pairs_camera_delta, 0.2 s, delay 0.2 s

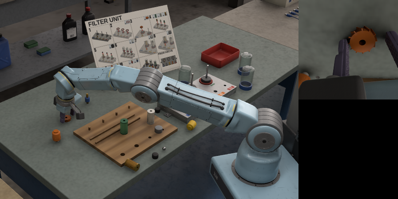R -333 76 1789, -19 76 62, 52 -45 72, 51. Base. Camera 1918, 4 -84 -55

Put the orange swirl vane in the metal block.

position x=+0 y=+0 z=+0 rotation rx=+0.1 ry=+0.0 rz=+0.0 grip=-22 | base forward=+0 left=+0 turn_left=+0.0
